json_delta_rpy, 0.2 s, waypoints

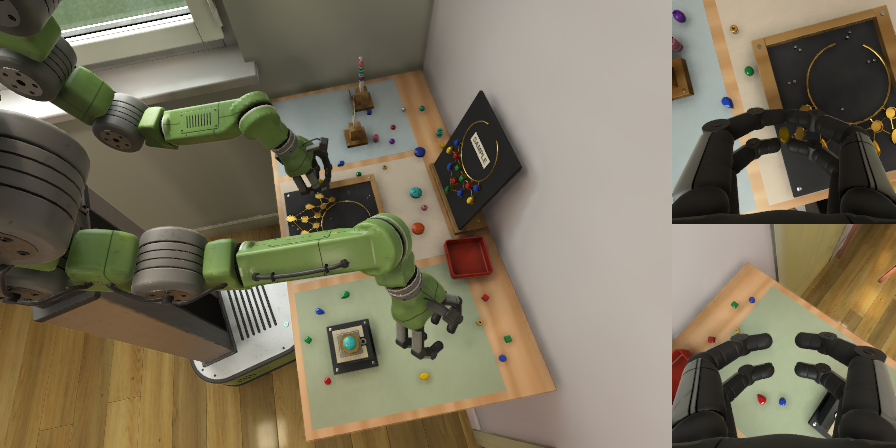R 477 -442 115, 24 -52 -82, -91 -42 0, 22, tips 18 -19 131, 18 19 130, -18 19 130, -18 -19 130. L 427 3 52, 38 -21 -90, -50 -87 -1, 0, tips 18 8 130, 18 -5 130, -18 -11 131, -18 11 131. Base. Camera 314 -494 804, 11 44 -89, 91 -40 -8

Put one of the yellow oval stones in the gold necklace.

{"right": {"position": {"x": 0.1, "y": 0.7, "z": -0.3}, "rotation": {"roll": -0.1, "pitch": -0.2, "yaw": -0.2}, "thumb": {"thumb_x": 0.0, "thumb_y": 0.1, "thumb_z": 0.1}, "index": {"index_x": 0.0, "index_y": 0.3, "index_z": 0.1}, "middle": {"middle_x": 0.0, "middle_y": 0.3, "middle_z": 0.1}, "ring": {"ring_x": 0.0, "ring_y": -0.3, "ring_z": 0.1}}, "left": {"position": {"x": -13.0, "y": -16.8, "z": -8.6}, "rotation": {"roll": -0.7, "pitch": 0.2, "yaw": -5.0}, "thumb": {"thumb_x": 0.0, "thumb_y": -1.8, "thumb_z": -1.0}, "index": {"index_x": 0.0, "index_y": 3.1, "index_z": -1.6}, "middle": {"middle_x": 0.0, "middle_y": 4.9, "middle_z": -2.4}, "ring": {"ring_x": 0.0, "ring_y": -4.9, "ring_z": -2.3}}, "base": {"forward": 0.0, "left": -0.1, "turn_left": 0.0}}
